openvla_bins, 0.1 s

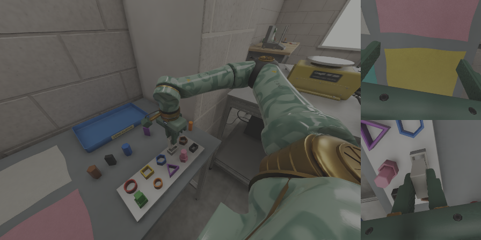R -34 79 485, 1 78 63, -75 -42 52, 17. L -442 252 131, 1 78 62, 61 49 -62, 110. Base. Camera 458, 0 -77 -63

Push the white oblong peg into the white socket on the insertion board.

128 129 129 128 128 128 0 128 128 128 128 128 128 255 128 128 128
